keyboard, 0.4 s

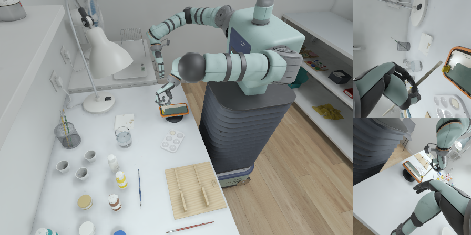R -71 630 948, 0 100 0, 22 0 -98, 81, tips 13 -16 101, 18 94 102, 3 95 103. L -37 622 643, 11 80 -59, 98 0 19, 0, tips 15 -30 90, 17 -44 91, 5 -38 54. Base. Camera 756, 3 73 68, 100 -4 0

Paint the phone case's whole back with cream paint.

L> d31 r8 s75 k6 e7 l1
